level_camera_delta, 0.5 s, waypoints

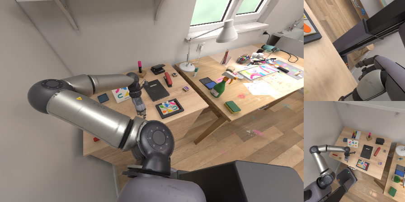R -66 511 322, -14 99 7, 47 13 -88, 61, tips 12 -10 103, 13 89 104, 5 37 62, -8 34 55. Base. Head -83 52. Camera 1409, 0 79 62, 100 0 0

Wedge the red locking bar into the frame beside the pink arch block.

R374506434491600494501t500500500i500500500m500500500r500500499 B500500500
